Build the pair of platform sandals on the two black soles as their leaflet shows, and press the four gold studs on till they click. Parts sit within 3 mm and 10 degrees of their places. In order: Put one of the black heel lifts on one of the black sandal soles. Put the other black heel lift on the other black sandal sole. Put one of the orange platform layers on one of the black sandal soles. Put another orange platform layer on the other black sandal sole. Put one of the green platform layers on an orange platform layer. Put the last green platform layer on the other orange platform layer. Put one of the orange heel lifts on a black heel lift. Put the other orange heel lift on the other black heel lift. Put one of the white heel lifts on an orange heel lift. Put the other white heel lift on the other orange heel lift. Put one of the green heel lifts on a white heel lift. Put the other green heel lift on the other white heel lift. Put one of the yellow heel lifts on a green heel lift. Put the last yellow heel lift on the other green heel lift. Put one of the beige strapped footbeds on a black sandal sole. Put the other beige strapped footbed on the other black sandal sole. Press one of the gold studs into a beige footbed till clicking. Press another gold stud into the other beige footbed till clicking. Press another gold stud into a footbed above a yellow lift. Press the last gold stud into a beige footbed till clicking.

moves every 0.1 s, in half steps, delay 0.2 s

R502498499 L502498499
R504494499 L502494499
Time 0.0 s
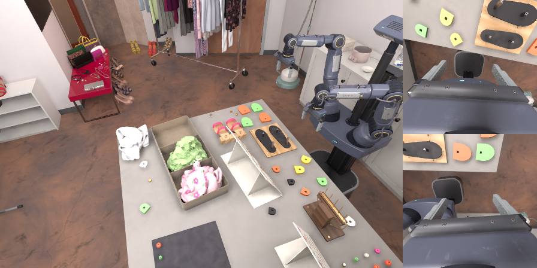C545 R632722611500600500460500592110e709675620 L647744503500600500460500592110e723678484

R504482499e500482500 L504482499e500482500
R504464499e500464500 L504466499e500464500
R502450499e498454501 L502450499e500454500
R502442499e498456499 L502444499e500456500
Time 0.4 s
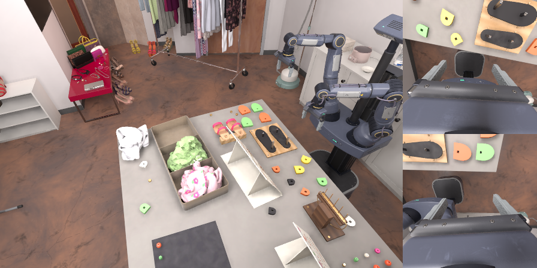C545 R632721611501600500460500592110e709674620 L647742503500600500460500592110e723677485

R502450499e498458499 L502450499e500458500
R502454499e498458501 L502452499e500458500
R504458499e500458500 L504458501e500458500
R504458499e500458500 L504460501e500458500
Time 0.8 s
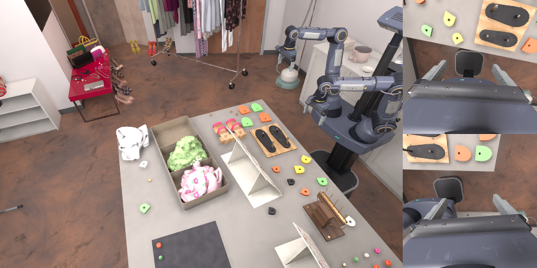C545 R632709611500600500460500592110e709665620 L647730503500600500460500592110e723667485

R504464499e502458499 L504464499e500458500
R502476499e502464499 L502476499e498466499
hold
hold
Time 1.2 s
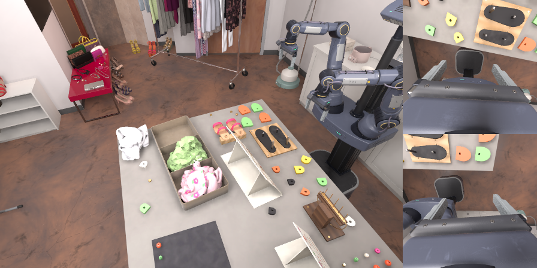C545 R632701611500600500460500592110e709656620 L647722503500600500460500592110e723658485

hold
hold
hold
R504498499 L496510487500502500460
L488528472500504500460
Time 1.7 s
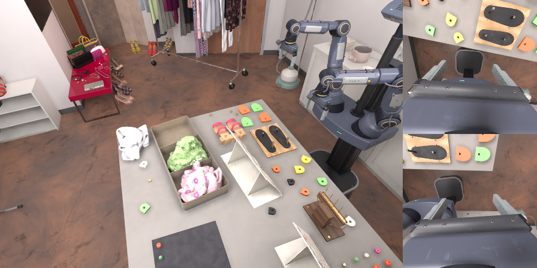C545 R632700611500600500460500592110e709654620 L647722503500600500460500592110e723656484

L478554452500508500460
L467572434501510502500
L462586421501512502462
L462586421501512502500
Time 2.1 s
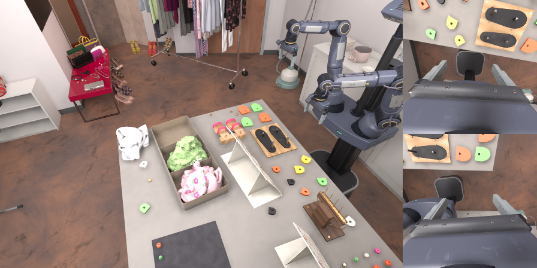C545 R632700611500600500460500592110e709654620 L645726499500600500462500593108e720658483

L462586421500514500500
L459588420500514500500
L460588422499512502500
L462588421499512502500
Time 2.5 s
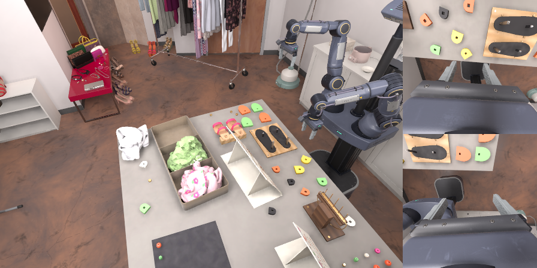C545 R632700611500600500460500592110e709654620 L636747481501600500472500596062e710665477

L462586423501512502500
L459588420500514500500
L459588420499514502500
L460586424499512502500
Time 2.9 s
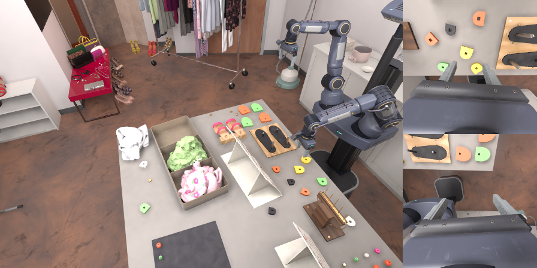C545 R632700611500600500460500592110e709654620 L628763467500600500480500598062e699676470

L466576431501510502500
L469564442500510500500
L478544458
L487526477499504502500
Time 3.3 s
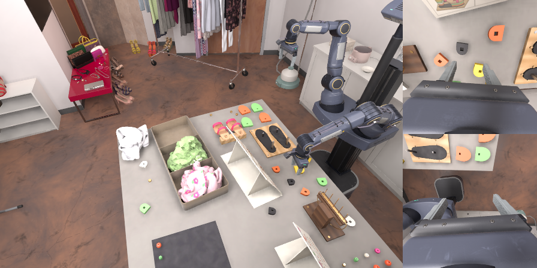C545 R632700611500600500460500592110e709654620 L618784449500600501490499600062e689694463

L497510488
hold
L501498502
hold
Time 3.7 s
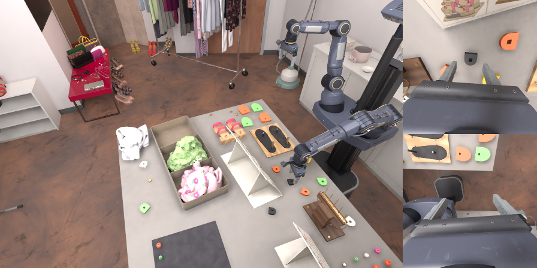C545 R632700611500600500460500592110e709654620 L615791442500600500494500600062e685703461

hold
hold
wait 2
L504496501
hold
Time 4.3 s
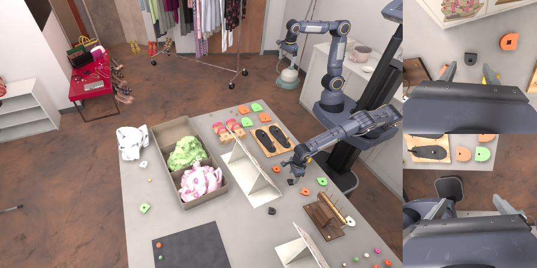C545 R632700611500600500460500592110e709654620 L614791443500600500494500600062e685703461

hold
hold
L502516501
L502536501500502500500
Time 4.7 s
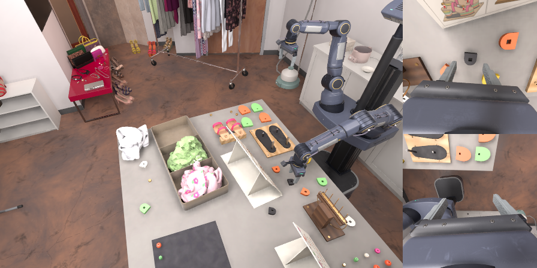C545 R632700611500600500460500592110e709654620 L615791443500600500494500600062e685702461

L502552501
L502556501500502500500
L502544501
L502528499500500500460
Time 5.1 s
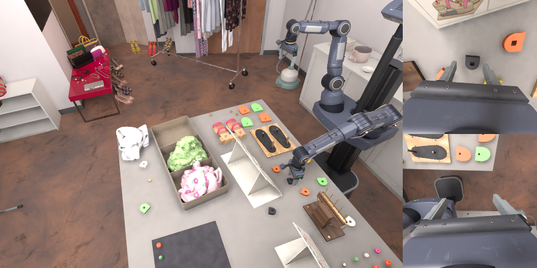C545 R632700611500600500460500592110e709654620 L615799443500600500495500600062e684706461

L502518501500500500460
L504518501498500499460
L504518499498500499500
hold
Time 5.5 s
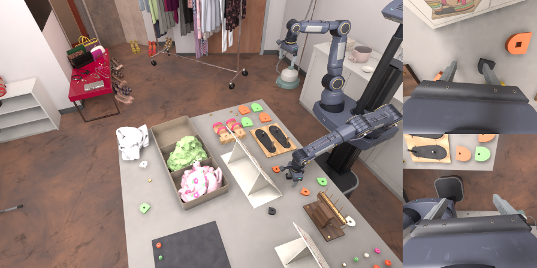C545 R632700611500600500460500592110e709653620 L615802443500600501495499600062e683709460

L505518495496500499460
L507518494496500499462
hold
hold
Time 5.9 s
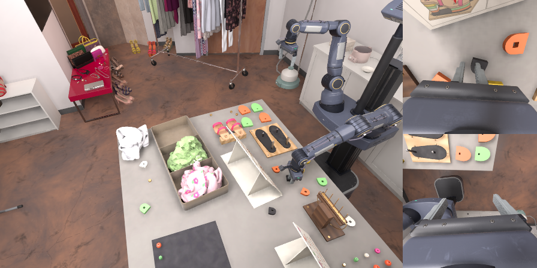C545 R632701611500600500460500592110e709654620 L614802444500600502495498600017e683710460

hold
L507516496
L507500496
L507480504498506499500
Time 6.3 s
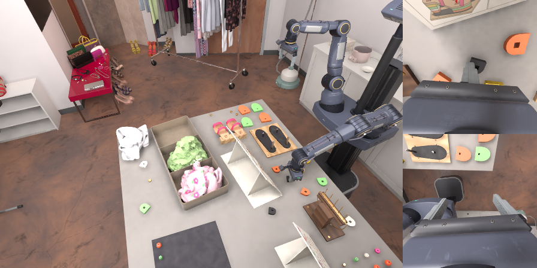C545 R632701611500600500460500592110e709654620 L614802444500600501495499600000e683709461

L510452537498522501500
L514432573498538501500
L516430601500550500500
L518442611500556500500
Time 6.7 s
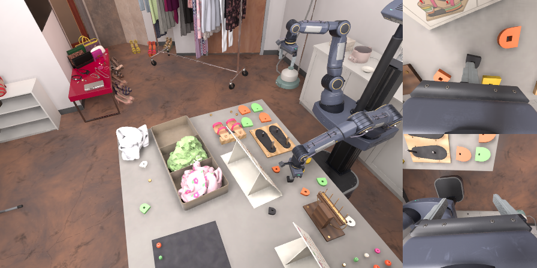C545 R632700610500600500460500592110e709654620 L615796448500600500506500600000e684704462

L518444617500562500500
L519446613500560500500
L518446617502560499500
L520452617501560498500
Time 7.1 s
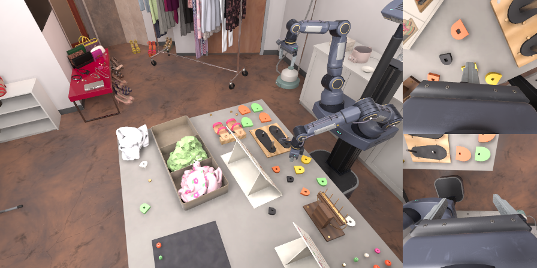C545 R632700611500600500460500592110e709654620 L619784472500600500546501589000e688690469

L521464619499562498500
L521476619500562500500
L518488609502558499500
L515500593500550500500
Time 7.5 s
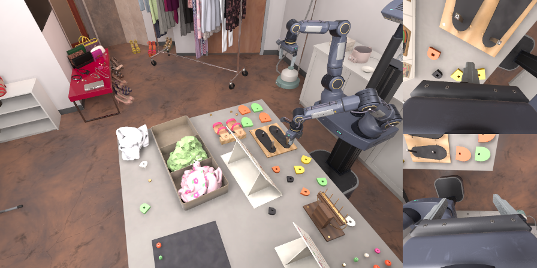C545 R632700611500600500460500592110e709654620 L622775494500600499577500564000e691682477

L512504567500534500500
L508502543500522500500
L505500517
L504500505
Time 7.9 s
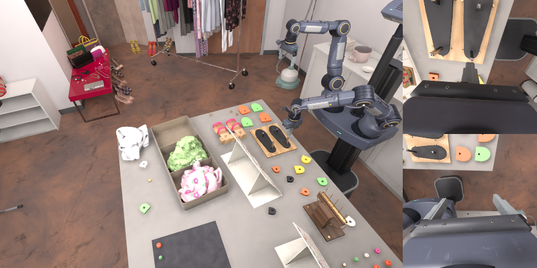C545 R632700611500600500460500592110e709654620 L626775515500600499595500532000e689681484

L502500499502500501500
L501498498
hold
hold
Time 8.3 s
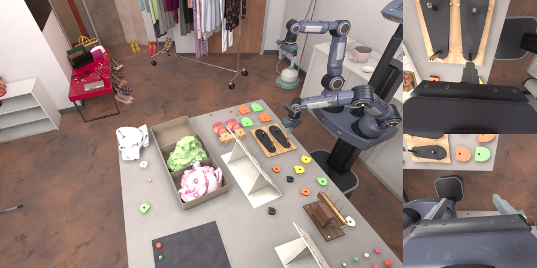C545 R632700611500600500460500592110e709654620 L626775516500600500596500529000e689681485

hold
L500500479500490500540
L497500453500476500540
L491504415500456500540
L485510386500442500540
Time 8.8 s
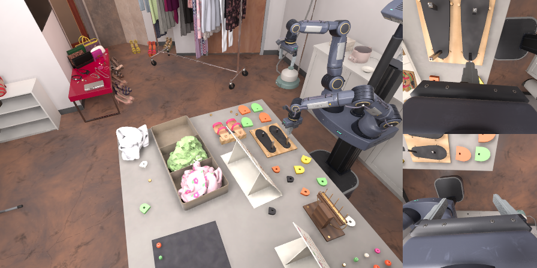C545 R632700611500600500460500592110e709654620 L626775515500600500595500531000e689681484

L484520374500436500540
L485528369500432500540
L485532371500432500529
L485534369500432500500
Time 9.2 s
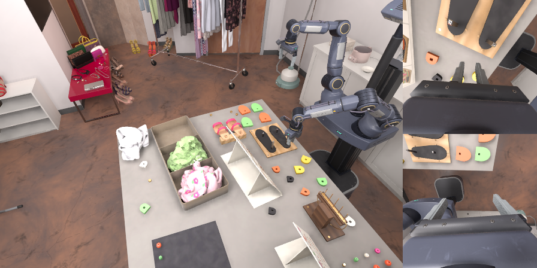C545 R632700611500600500460500592110e709654620 L623777497500600500580500560026e690683477

L486534373500434500500
L486534373498434501500
L487530385498442501500
L487526400500450500500
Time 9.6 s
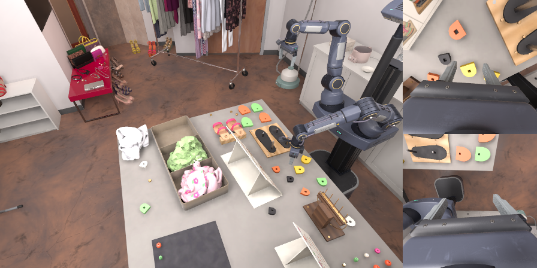C545 R632700611500600500460500592110e709654620 L619784470500600501542499591062e688690468

L492518427500462500500
L496512455498476501500
L499504482498490501500
hold
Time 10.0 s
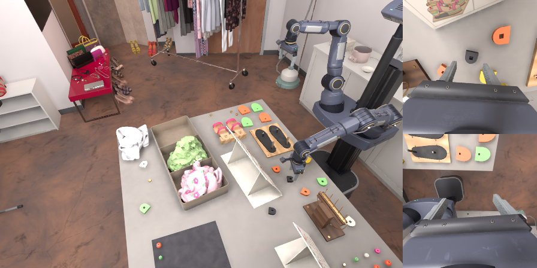C545 R632700611500600500460500592110e709654620 L615790447501600501502499600062e685701462

hold
hold
hold
L501514510501512502500
L500532521501522502500
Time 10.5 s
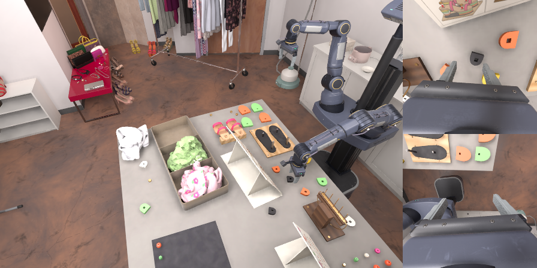C545 R632700611500600500460500592110e709654620 L615791443501600500495500600062e685702462

L499550525501526502500
L500554523501524502500
L502546514500516500500
L501530504500506500460
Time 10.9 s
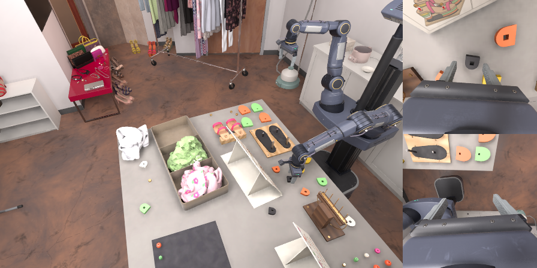C545 R632700611500600500460500592110e709654620 L614799447500600500510500599062e684704462

L502514499500500500460
L502502499500500500460
hold
hold
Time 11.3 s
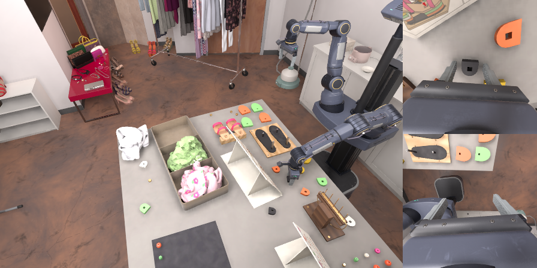C545 R632700611500600500460500592110e709654620 L614805448500600500514500599062e682708462

L502498501501500502460
L502498499501500502462
hold
L502496501
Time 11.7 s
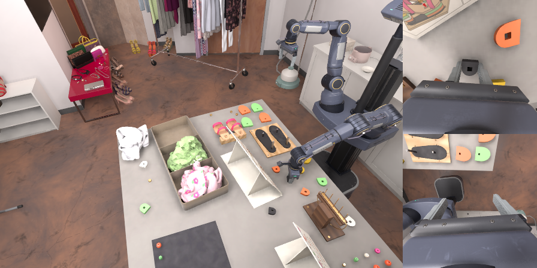C545 R632700611500600500460500592110e709654620 L614804448499600500515500599037e682708462

L502482501
L504464507500502500500
L508444535500516500500
L512434565500532500500e517442516
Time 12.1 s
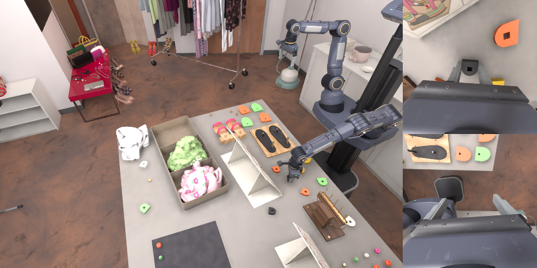C545 R632700611500600500460500592110e709654620 L614802448499600500515500599037e683707462

L517434591500542500500e519438524
L519438605499548498500e519442530
L519444607499552498500
L519444607500552500500
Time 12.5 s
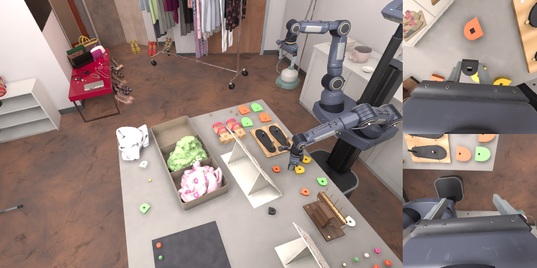C545 R632700611500600500460500592110e709654620 L617789463499600500538500592037e686695465

L520446611500552500500
L520450611500552500500
L520462617502556499500
L522478616502556499500
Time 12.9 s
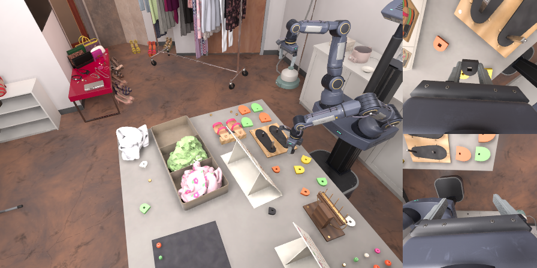C545 R632700611500600500460500592110e709654620 L621778486500600500570500572037e690685473

L519492605500550500500
L516500589500542500500
L513504563500530500500
L510504537502518499500
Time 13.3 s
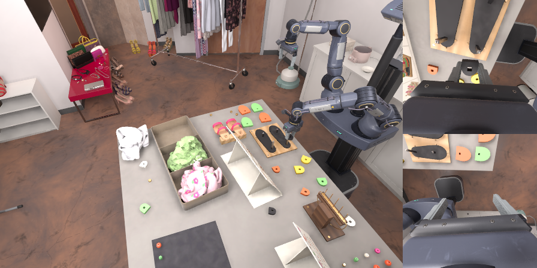C545 R632700611500600500460500592110e709654620 L624774507500600500590500544037e690681481

L504500515502508499500
hold
hold
hold
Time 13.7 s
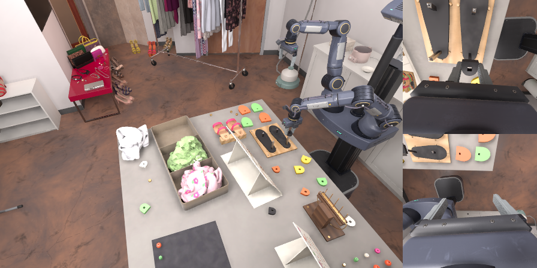C545 R632700611500600500460500592110e709654620 L626775516500600501596499529037e689681484

hold
hold
hold
L503498497
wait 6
L502510501
L502520501499500502500
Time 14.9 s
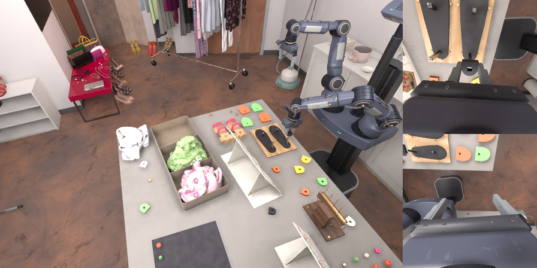C545 R632700611500600500460500592110e709654620 L626775516500600501596499529037e689681484

L502524501
L504522499
L504522499
L504520499
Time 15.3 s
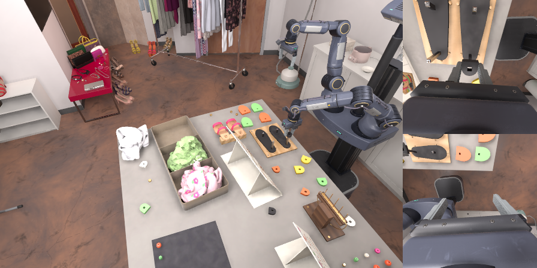C545 R632700611500600500460500592110e709654620 L626778516499600500596501529037e688682484

L502530499
L502544501
L502554499
L502554499
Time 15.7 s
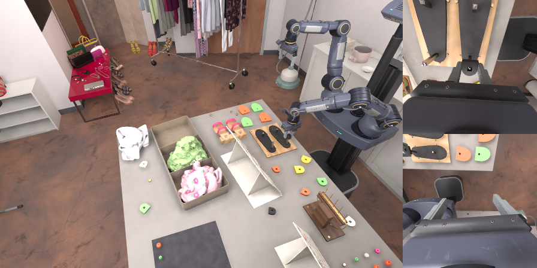C545 R632700611500600500460500592110e709654620 L626784516499600500596501529037e686685485

L502550499
L502544499
L502532499
L502518499
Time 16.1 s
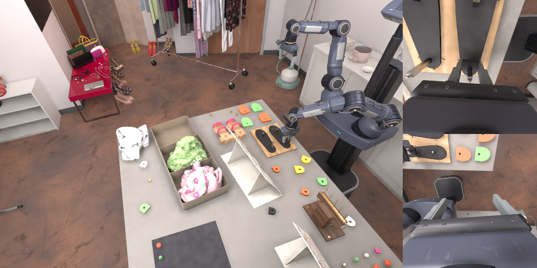C545 R632700611500600500460500592110e709654620 L626795516500600500596500529037e682690486

L502506499
hold
hold
L502502499500500500515
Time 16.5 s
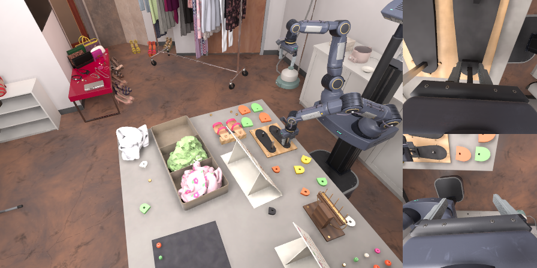C545 R632700611500600500460500592110e709654620 L626799516500600500596500529037e680693486

hold
hold
hold
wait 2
L504494499
